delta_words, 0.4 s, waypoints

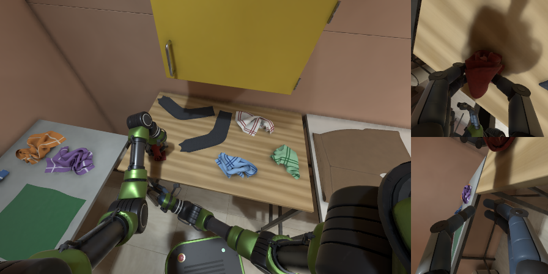R -250 790 283, -79 14 60, 38 87 30, 14, tips 0 -16 146, 12 15 147, -12 16 146. L -250 774 459, -24 97 -9, 91 25 34, 18, tips 0 18 145, 12 -17 146, -12 -17 147. Base. Head -9 54. Camera 1595, 0 82 58, 100 0 0

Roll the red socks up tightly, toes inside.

R right 0 open 1t500500500i500500500m500500500 L right 8 up 1 away 2 tipnear 5 cw 2 tipleft 17 close 2t500500500i500500500m500501500 B500500500 E500500
